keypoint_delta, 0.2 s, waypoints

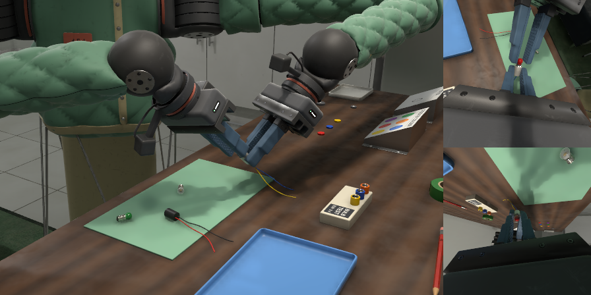R 24 312 782, 62 71 34, -67 26 69, 18. L 49 331 796, -62 71 -34, -49 0 87, 13. Camera 400, 0 37 93, 100 -1 0

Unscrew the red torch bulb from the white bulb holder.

R501499499475525493519478511 L499500500507500489495500511
